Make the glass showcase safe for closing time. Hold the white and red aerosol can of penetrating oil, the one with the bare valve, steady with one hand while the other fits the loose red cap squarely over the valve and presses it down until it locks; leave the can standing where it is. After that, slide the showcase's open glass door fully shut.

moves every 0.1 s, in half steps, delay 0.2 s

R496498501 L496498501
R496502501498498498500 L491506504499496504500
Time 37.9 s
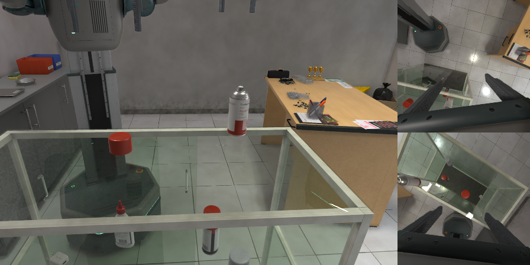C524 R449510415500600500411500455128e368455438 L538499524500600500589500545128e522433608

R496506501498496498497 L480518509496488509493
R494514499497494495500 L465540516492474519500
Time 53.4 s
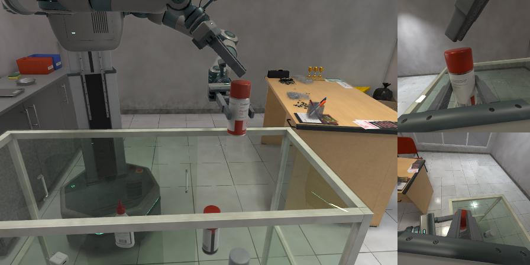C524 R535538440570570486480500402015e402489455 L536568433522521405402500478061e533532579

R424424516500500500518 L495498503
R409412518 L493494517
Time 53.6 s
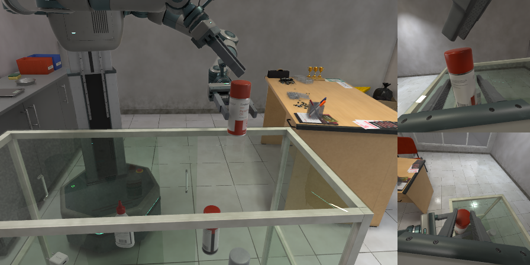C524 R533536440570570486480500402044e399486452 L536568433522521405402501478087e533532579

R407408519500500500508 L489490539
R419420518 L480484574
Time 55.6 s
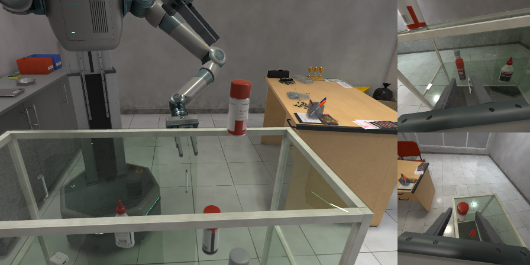C524 R514517444570570486480500402070e383472441 L494626464522547415403501475046e518557585

L489524504504500501500
hold
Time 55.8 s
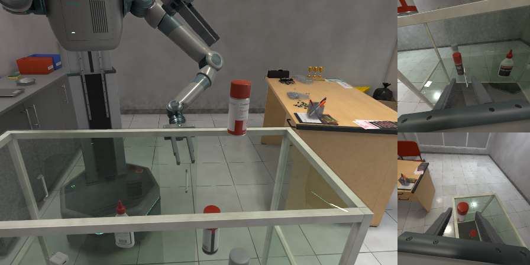C524 R514517444570570486480500402070e383473441 L492632464522549416403501475046e516559585

hold
L498498500
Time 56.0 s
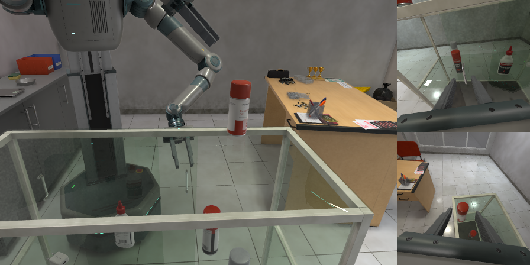C524 R514517444570570486480500402070e383473441 L491634465522549416403501475046e516559584

hold
hold
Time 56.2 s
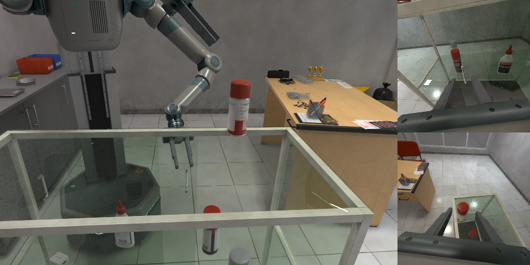C524 R514517444570570486480500402070e383473441 L491634465522550416403501475046e516560584

hold
L503506486500500500497
L505518470500500500494
L511532449
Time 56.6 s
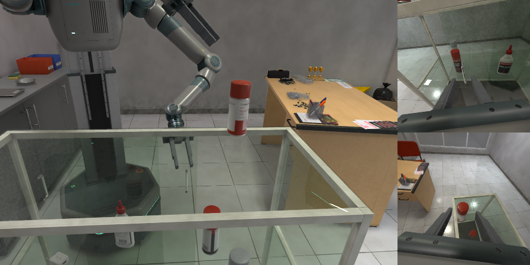C524 R514517444570570486480500402070e383473441 L491634465522550416403501475046e516560584

L514540435
L514538435
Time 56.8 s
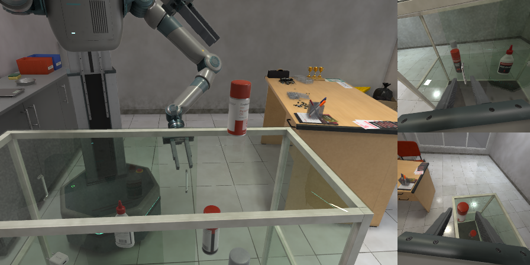C524 R514517444570570486480500402070e383473441 L492635463522550416403501475040e515560583

L512530445
L508518467
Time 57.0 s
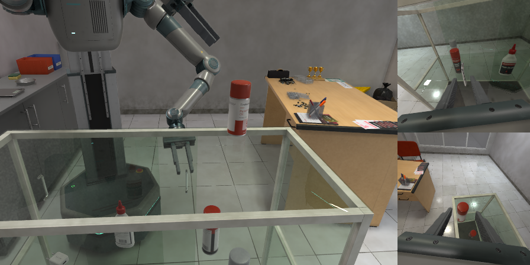C524 R514517444570570486480500402070e383473441 L493639457522550416403501475040e512563577

hold
L501502496
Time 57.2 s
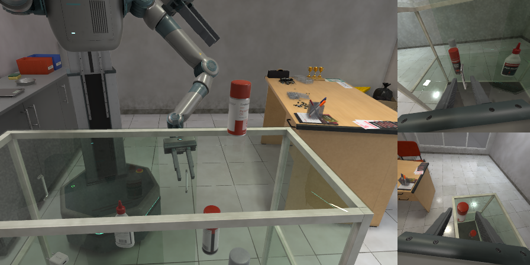C524 R514517444570570486480500402070e383473441 L494642452522550416403501475040e510565574

L498498500500500500460
L498498500
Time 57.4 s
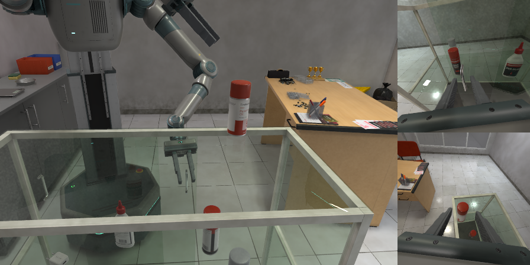C524 R514517444570570486480500402070e383473441 L494643451522550416403501475040e510565574

L500498500
hold
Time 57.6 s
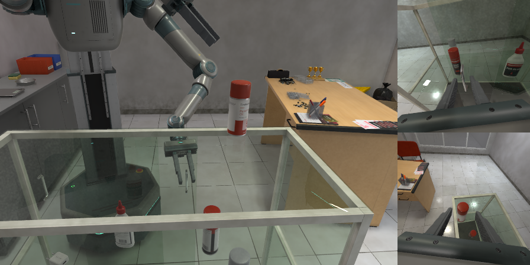C524 R514517444570570486480500402070e383473441 L494643451522550416403501475009e510565574

hold
hold
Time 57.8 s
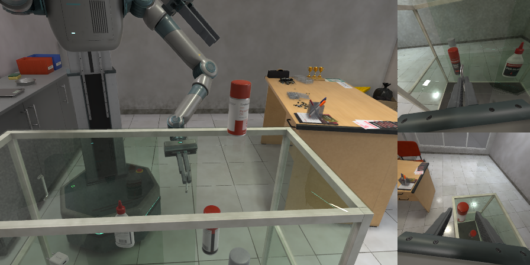C524 R514517444570570486480500402070e383473441 L494643451522550416403500475007e510565574

L504498501
L516498501
L532498502500498500500e511488498
L560498505e518480501
L588498508
